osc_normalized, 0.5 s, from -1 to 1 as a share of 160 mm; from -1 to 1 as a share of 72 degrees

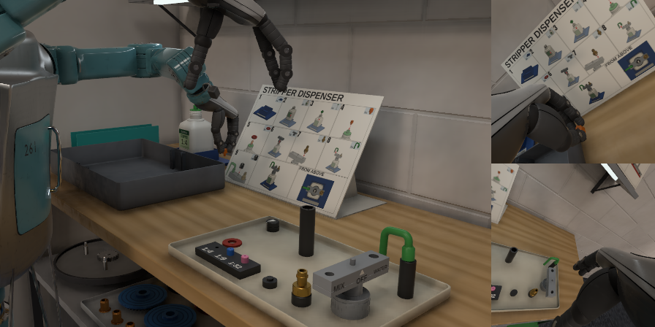R 502 -281 334, 0 0 -100, 100 0 0, 96, tips 15 -12 123, 21 106 124, 4 106 125. L 514 249 136, 1 0 -100, -71 -70 0, 3, tips 16 -36 124, 24 -55 126, 7 -53 126. Base. Camera 452 -943 381, 9 97 -23, 100 -9 1

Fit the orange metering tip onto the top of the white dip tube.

[0.000, 0.000, 0.000, 0.000, 0.000, 0.000, -1.00, 0.000, 0.000, 0.000, 0.000, 0.000, 0.000, 0.000, 0.000, 0.000, -0.065, 0.840, 0.197, 0.001, 0.004, 0.222, 1.00, 0.000, 0.000, 0.000, 0.000, 0.000, 0.000, 0.000, 0.000, 0.000, 0.000, 0.000, 0.000]
